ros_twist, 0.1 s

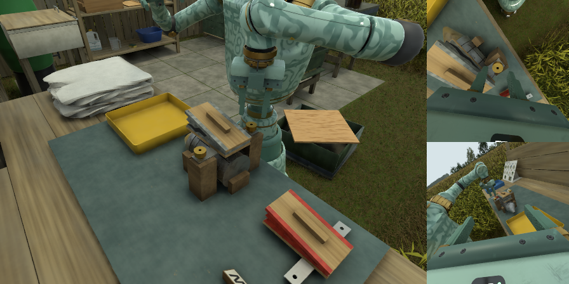R 401 -57 1237, 5 98 -21, 99 -8 -13, 110. L 356 438 1072, 0 -1 -100, -79 61 -1, 42. Base. Camera 683 891 1397, -35 -71 -61, -90 44 0

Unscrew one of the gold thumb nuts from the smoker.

right_twist: {linear: {x: 0.000, y: 0.000, z: 0.000}, angular: {x: 0.00, y: 0.00, z: 0.00}}
right_gripper: {position: 0.110}
left_twist: {linear: {x: 0.001, y: 0.000, z: -0.098}, angular: {x: -0.01, y: 0.01, z: 0.26}}
left_gripper: {position: 0.042}
cmd_vel: {linear: {x: 0.000, y: 0.000}, angular: {z: 0.00}}
